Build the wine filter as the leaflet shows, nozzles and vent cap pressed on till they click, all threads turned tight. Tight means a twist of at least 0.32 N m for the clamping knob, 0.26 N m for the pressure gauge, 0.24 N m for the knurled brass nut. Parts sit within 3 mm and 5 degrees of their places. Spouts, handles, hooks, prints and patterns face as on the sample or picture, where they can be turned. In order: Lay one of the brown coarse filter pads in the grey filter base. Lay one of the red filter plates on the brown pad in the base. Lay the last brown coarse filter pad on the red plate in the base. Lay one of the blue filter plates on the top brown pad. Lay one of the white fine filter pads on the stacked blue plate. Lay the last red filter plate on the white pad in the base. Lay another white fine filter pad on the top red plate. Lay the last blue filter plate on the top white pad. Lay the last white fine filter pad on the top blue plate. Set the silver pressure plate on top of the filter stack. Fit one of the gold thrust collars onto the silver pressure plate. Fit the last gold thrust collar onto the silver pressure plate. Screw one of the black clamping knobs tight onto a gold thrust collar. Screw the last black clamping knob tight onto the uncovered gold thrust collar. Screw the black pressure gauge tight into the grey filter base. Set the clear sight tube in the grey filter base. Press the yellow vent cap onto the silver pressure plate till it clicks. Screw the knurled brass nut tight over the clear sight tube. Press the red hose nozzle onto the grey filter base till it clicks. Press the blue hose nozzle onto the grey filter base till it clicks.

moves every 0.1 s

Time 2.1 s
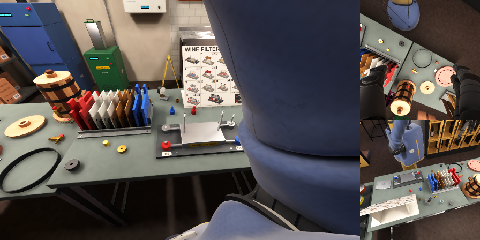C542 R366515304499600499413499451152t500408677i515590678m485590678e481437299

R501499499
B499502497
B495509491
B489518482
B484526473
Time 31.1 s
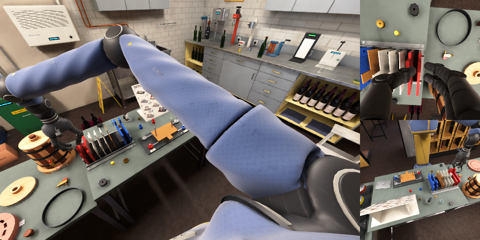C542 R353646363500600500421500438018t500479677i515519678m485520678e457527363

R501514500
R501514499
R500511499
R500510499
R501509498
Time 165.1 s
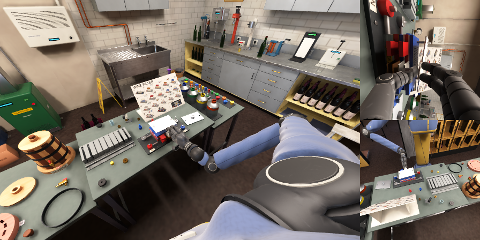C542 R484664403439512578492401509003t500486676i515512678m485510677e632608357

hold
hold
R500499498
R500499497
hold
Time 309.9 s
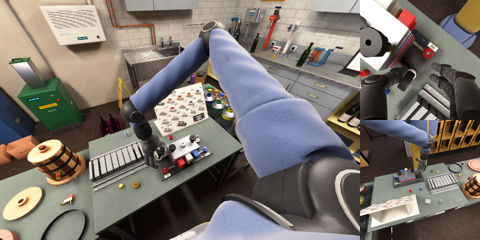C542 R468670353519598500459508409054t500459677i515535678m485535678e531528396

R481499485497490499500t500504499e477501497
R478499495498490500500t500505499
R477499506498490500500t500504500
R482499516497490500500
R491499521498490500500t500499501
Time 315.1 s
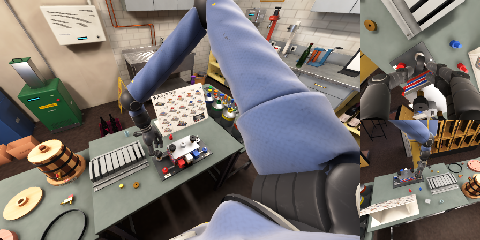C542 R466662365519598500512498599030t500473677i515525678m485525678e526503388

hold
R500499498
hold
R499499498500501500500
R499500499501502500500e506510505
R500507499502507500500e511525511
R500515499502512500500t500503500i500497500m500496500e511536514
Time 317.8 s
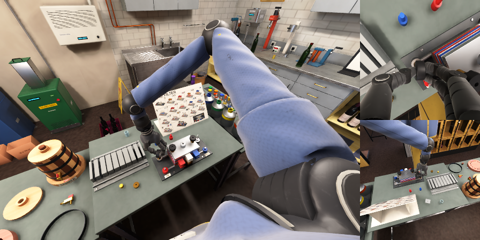C542 R466669365519598499597481487014t500482675i515518678m485518677e536527397

R500499499508535499500i500478490
R500499499508535499500
R500499500508534499500e501504501
R500499499508534499500
R500498499508535499500
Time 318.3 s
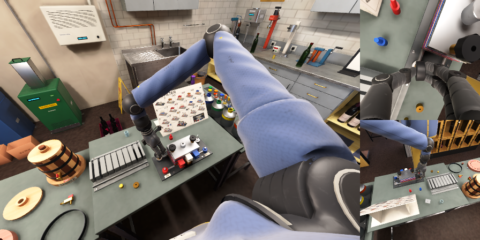C542 R466669365519598499568486428014t500482675i515519678m485518677e537530397

R500498500508535499500
R500499499507534499500e501506501
R500498499507534499500e497494499
R500498499508534499500e491487497
R499499499508534499500
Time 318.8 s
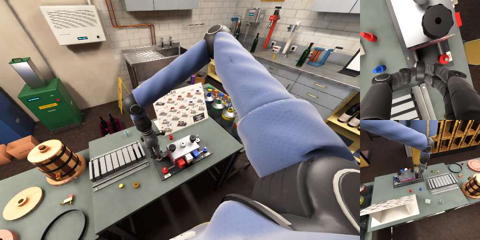C542 R466669365519598499508497400014t500482675i515518677m485517677e537530397

R499498500508534499500e500503501
R500498500507534499500t500527487i500478490m500479492
R500499500507534499500e501506501
R500499500508535499500
R499499500508535499500e498502500
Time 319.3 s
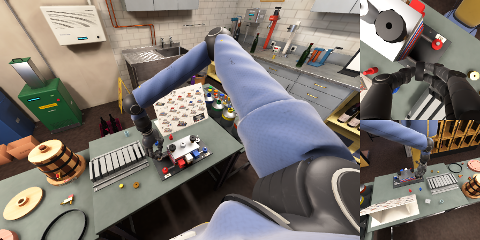C542 R466670365518598499445509417014t500481676i515517677m485517676e539533398

R500499501508534499500e491489497
R500499501508534499500i500480492m500480493e491488497
R500499501507534499500
R501499501507534499500
R501499501508535499500i500482493m500482493e500506501
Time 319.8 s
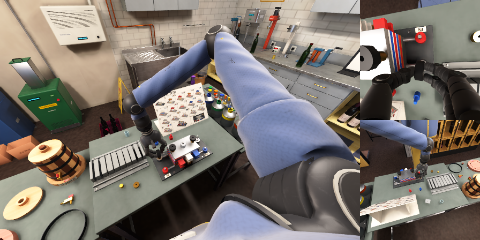C542 R466669365518598498406517470014t500480676i515517676m485517677e539531398

R501499500508535498500
R501499500508534498500t500527486i500483494
R501499500508534498500e494496499
R501499500508534499500e491487497
R501499499508534499500e494492498
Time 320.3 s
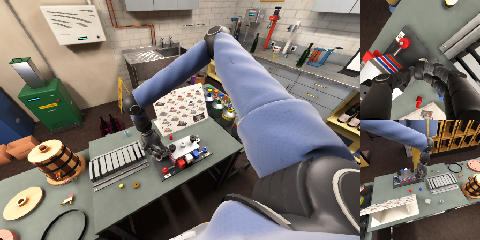C542 R466670365518598499409517537015t500480676i515517675m485518677e538530397

R501499499507533498500
R501499499504521498500
R501499499502507499500
Rt500528486m500480491
hold
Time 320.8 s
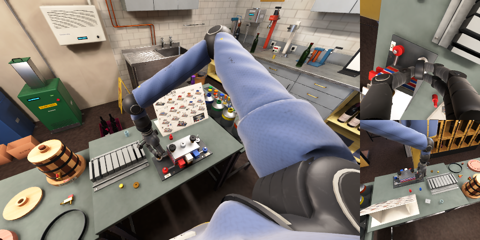C542 R466669365518598499425514565014t500480676i515517676m485518677e538531398

R500499499500500500500
hold
hold
hold
Rt500525488i500485495m500481493
Rt500512495i500493498m500491497
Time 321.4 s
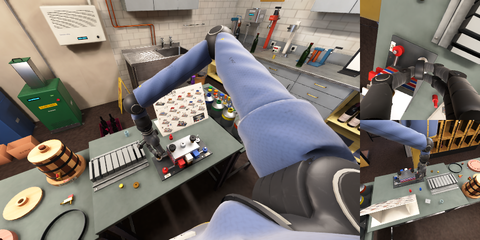C542 R466669365517599499426514565015t500480676i515517676m485518677e539531398

Rt500499500i500500501m500501500
Rt500498500i500501500m500502500
R500499498t500498500i500503500m500503500
Rt500497500i500503500m500504500
Ri500503500
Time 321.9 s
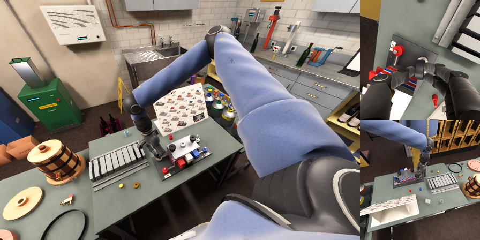C542 R466669365518598499425514565023t500476676i515521676m485522678e538531397

hold
Rt500498500m500502500
Ri500502501m500502500
Ri500503501
R499497499t500499500
R500495499501500499500i500502501
R500487499500496499500
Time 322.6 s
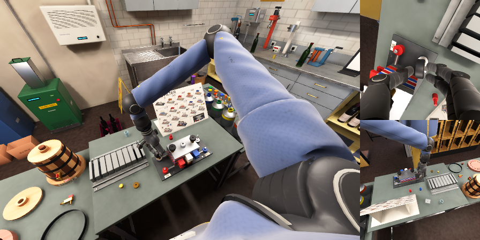C542 R466668365519598500425515564029t500474676i515525678m485525678e538530397

R500479498498490499500
R500482499496477500500
R500492499493463500500e500490498
R500498499492456499500e496491498
R499499499491455500500e497492498
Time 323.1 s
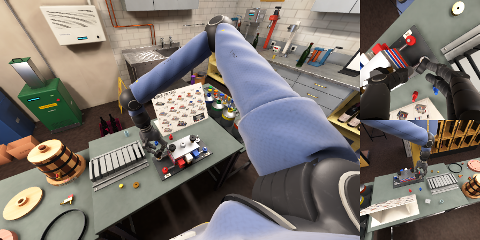C542 R466662365519598500402519508029t500473676i515525678m485525678e537523396

R499499499491455500500
R500499499492455500500e497493498
R500499498491454500500
R500498498491454500500e497493498
R500498499491455500500
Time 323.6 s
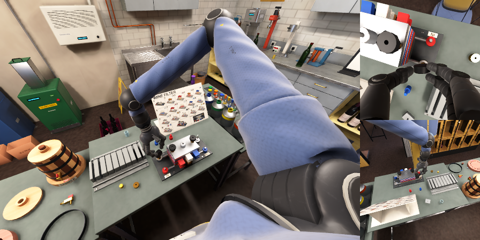C542 R466663365519598500433513427029t500473676i515525678m485525678e535519395

R499499499491455500500e497493498
R500499499492454500500
R500498499492454500500e498492498
R499498498491455500500e496491497
R500499498491455500500
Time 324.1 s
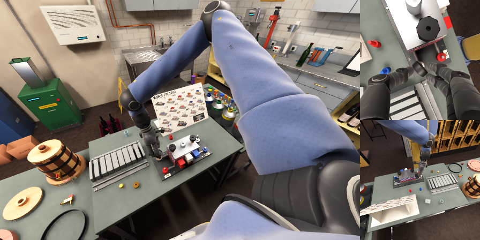C542 R466662365519598500514497401029t500473676i515525678m485525678e532513393

R500499499491455500500e497494498
R499499499491454500500
R500504499493462500500
R500513498495476501500i500499500e504520506
R499515498497487501500t500505500i500495500m500496500e506526508
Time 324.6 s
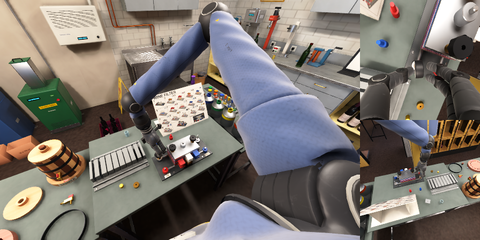C542 R467667365519598499572485432029t500474676i515525678m485525678e531514393

R500512499499494500500e501518505
R500506500500497500500i500495500m500496500e499509502
R499502498t500503499i500497499e500504501
Rt500511496i500491497m500492497e502502501
Rt500516494i500487496m500488496
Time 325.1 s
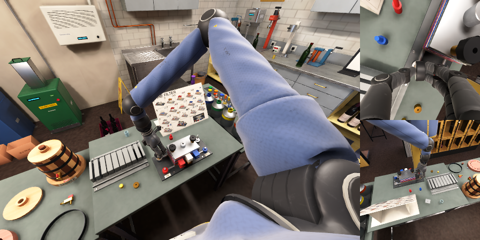C542 R466670365519598499575485435016t500481676i515519677m485519677e531519394

Rt500515494i500488496
R500498499t500523489i500482492m500483493
Rt500527487i500478491m500480492
R500498499502509500500t500528486i500477490m500478491
R500498499505523500500
R500498499506531499500
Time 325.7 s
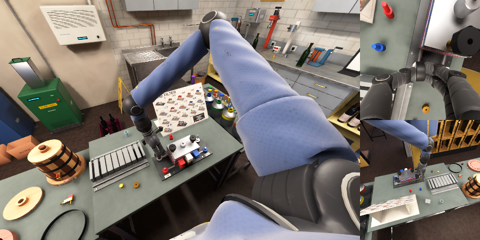C542 R467670365519598499558488419014t500481675i515518677m485518677e532520395

R500498499507533499500i500478491
R500498499507533500500e505506502
R499498499507533500500
R499498499507534499500m500480492
R499498499508534499500
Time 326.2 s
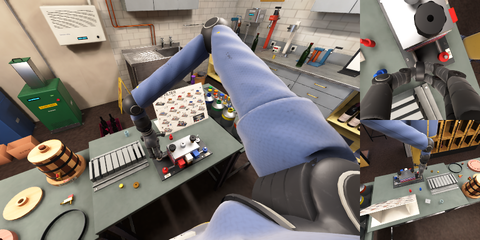C542 R466670365519598499497499400014t500481676i515517677m485518676e534525396

R499498500508533500500e502505501
R499498500507533500500
R499498500507533499500
R499498500508533499500t500527486i500480492m500481493
R499498500507528499500e500504501
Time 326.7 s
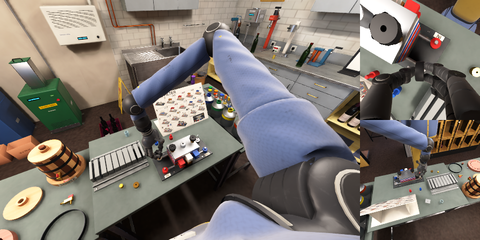C542 R466670365519598499440510421014t500481676i515516677m485518676e536528397

R500499499497487500500
Ri500482493
hold
hold
hold
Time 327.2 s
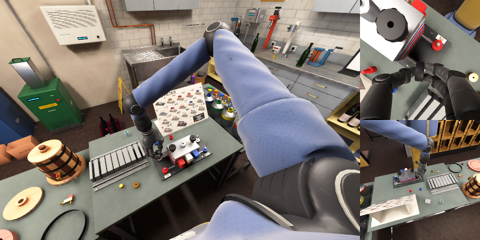C542 R467670364518598498453507412014t500481676i515517677m485517676e537528397

R499499500503504499500
R499498501505508499500i500480492m500483494
R499498501504510499500
R499498501504512500500
R499498501504512500500
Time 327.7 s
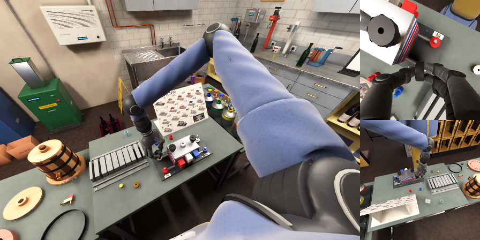C542 R466670365518598500439511422014t500481676i515516677m485519677e536529397

R499498501503512499500i500482493m500480493e498500500
R499498501503509499500
R499499499500496500500
hold
R500499499
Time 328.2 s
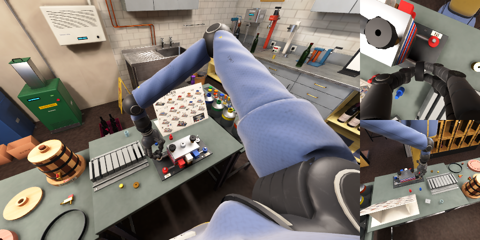C542 R466670364518598499437511424014t500481676i515517677m485518677e537529397

hold
hold
R499498500501502499500
R499498501502504499500
R499498501502505499500
R499498501502505499500
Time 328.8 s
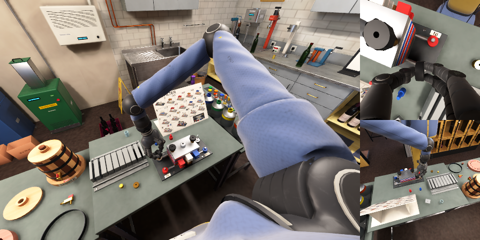C542 R466670365519598499433512427014t500481676i515516677m485519677e537529397

R499498501502504499500
hold
hold
R499498501500495499500
R499498501499489499500
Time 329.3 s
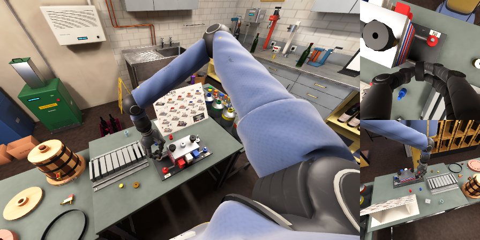C542 R466670365519598499434512426014t500481676i515517677m485519677e536530397

R499498501498484499500
R499498501497479499500
R500498500497477500500t500526487m500483493
R500498500496476500500t500524488i500481493m500485494e496494498
R499498500495472499500t500518492i500485495m500488496
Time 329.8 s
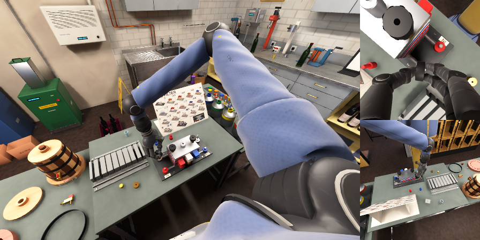C542 R466670365519598499465506406014t500482675i515519678m485518677e535528397

R499498500495468500500t500515494i500488496m500490497
R499498499494466500500t500512495i500489497m500491498
R499498499494468500500t500508496i500492497m500494498e496494498
R497496498497480500500t500503499i500497499m500497499
R496493496t500499500i500500499m500500499
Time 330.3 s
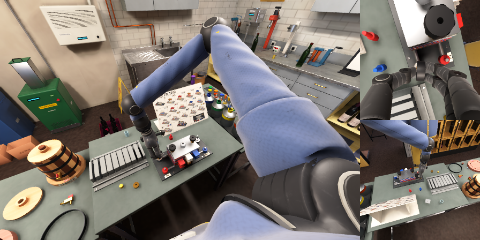C542 R466669365519598500518496402016t500482675i515520678m485520678e533524396

R493495495500499500500t500498500i500501499m500501499
R492499493t500497500i500503500m500503500
R493502491t500497499i500505500m500505500
R494502490t500488500i500512500m500512501
R495501489t500485500i500513500m500513501
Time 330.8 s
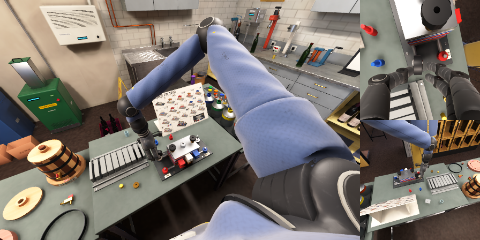C542 R463669362519598500519496402031t500472676i515526678m485525678e529525395

R497500487t500485500
R497500482t500493500
R498499477500499500500t500501500
R505499475e494501499
R514499478499499500500t500506500
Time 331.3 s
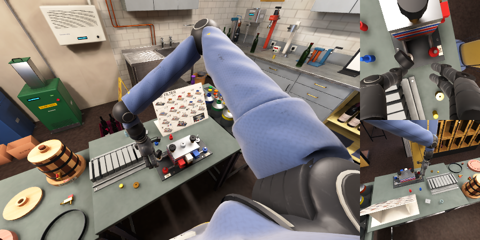C542 R462670352519598501520497402053t500459676i515536678m485535678e524525395

R522498486499499500500t500506500
R526498496
R524499507500499499500t500503500
R521500516
R511500523499500500500t500497501e523498501
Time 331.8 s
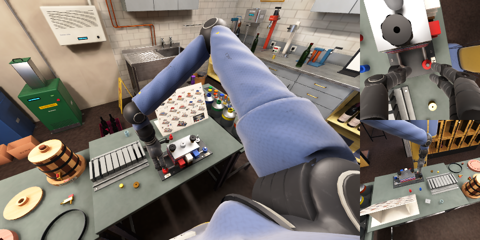C542 R474669352519598501523496403044t500469676i515536678m485535678e535525397

R501500526499500500500t500495501
R490499524t500493501
R482499519500499499500t500493501
R476498509500498500500t500494501
R474498499
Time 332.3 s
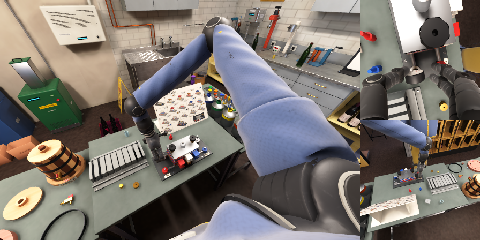C542 R469669363519598500524495403051t500462677i515536678m485535678e535524396

R478498489500499500500
R483498481500498500500e478501497
R492499476t500502499e485499498
R501499474500499500500t500503499
R512498477500499500500t500505499
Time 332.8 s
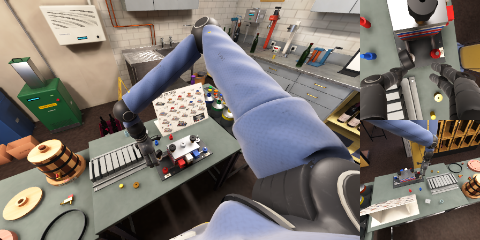C542 R462669353520598500526495404054t500459677i515536678m485535678e525524395

R520498483500499500500t500505499
R524499492499499500500t500506499
R525499501499499500500
R524499512t500501500
R517500520500500500500t500498501e527498502
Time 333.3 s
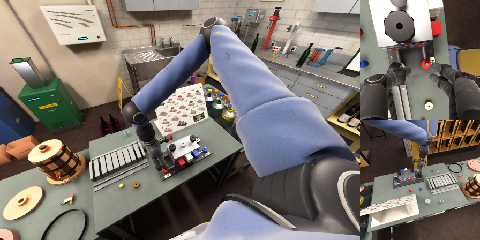C542 R474668351519598501529495404045t500468675i515536678m485535678e535525397

R506500525t500495501
R495500526499499499500t500494501
R486500522t500493501
R479499514t500495501
R475498504500499500500t500496501
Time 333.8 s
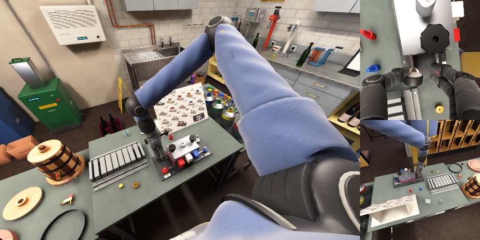C542 R471669363520598500530494405050t500463677i515536678m485535678e536524396

R475498494500498500500e478499498
R480498484
R487498478t500501500
R497499475500499500500
R507499475500498500500t500503499
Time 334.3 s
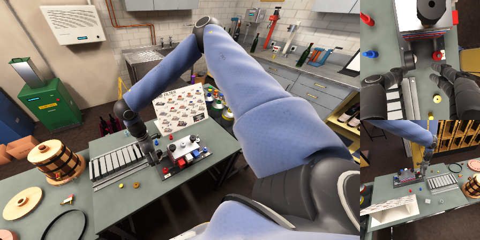C542 R463669355520598500532493406054t500459677i515536678m485535678e526524395

R516499480t500504499
R522498486499499500500t500505499
R525498496499499500500t500505499e524499503
R525499507e528497503
R520500517500500500500
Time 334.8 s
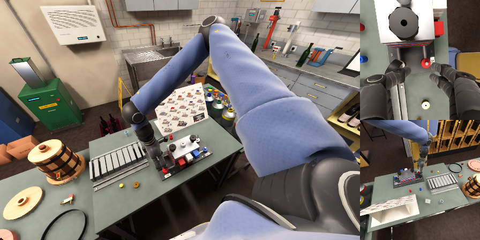C542 R474668351519598501535494407045t500468675i515536678m485535678e533523396

R512500524499500500500
R501500526499500499500t500494501
R491500525499499499500t500494502
R481499517t500494502
R476498508500499500500t500495501e483498498
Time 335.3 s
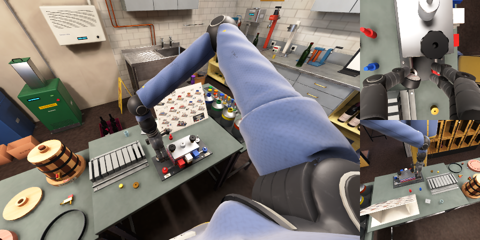C542 R472668362519598499537492407049t500464677i515536678m485535678e538523396

R475498498e476499497
R477498489501499500500
R485499481500498500500
R493499476t500502500
R503499475500499500500
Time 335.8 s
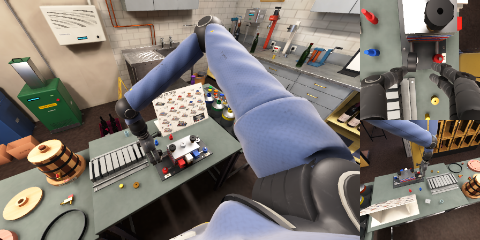C542 R463668356520598500539492408054t500459677i515536678m485535678e527524395

R510499478500499500500t500504500
R510498486500499500500t500505499
R506497493500499500500t500505499
R501492497t500504499
R497486500t500503499
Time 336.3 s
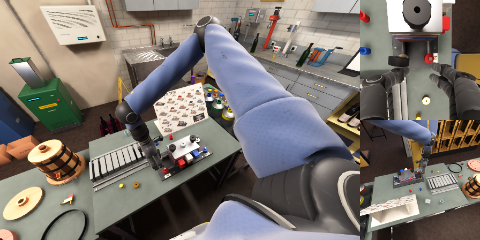C542 R466667350519598500540492409050t500463677i515536678m485535678e527523395

R497478500e506484497
R499474500499499500500t500505500i500496500m500495500e509481496
R500484508498492500500i500490500
R500498516497485500500i500495500m500495500
R500504521497482500500t500504501i500495500m500495500
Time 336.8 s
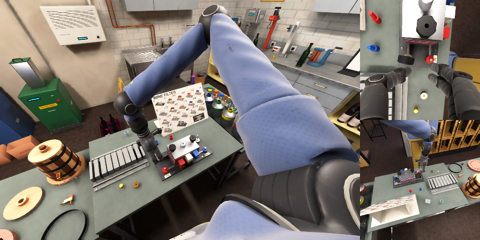C542 R466659355519598500551490415039t500469676i515529678m485530678e531517394

R500504521497482500500t500504500i500496500m500495500
R500504520497482500500t500503499i500497499m500497499
R500503518497483500500t500511496i500490497m500491497e505499500
R500501510498490500500t500504499i500497499m500497499
Rt500509498i500494499m500493499
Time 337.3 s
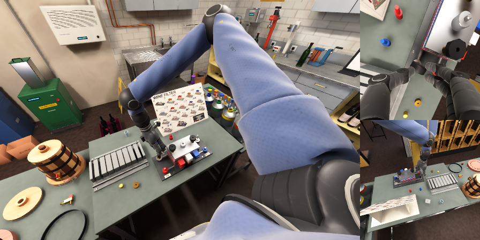C542 R466661365519598499574485434021t500478674i515521676m485522676e534516394

Rt500495503i500504502m500503502
Rt500495502
R500499499500497500500
R499499499497482500500
R499499498494466500500m500501500e496495498
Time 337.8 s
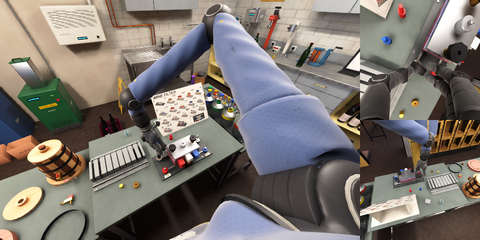C542 R466661365519598500582484444029t500474676i515525678m485525678e534516394

R499499498492459500500
R499498498491458500500
R500499498492458500500
R500499499493461500500e503507502
R499498499495476500500e507512504
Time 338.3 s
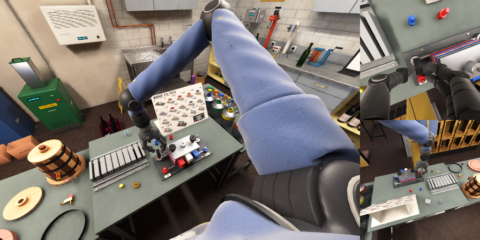C542 R466661365519598500596481521029t500473676i515525678m485525678e533514393

R500499499498492500500
hold
hold
hold
hold
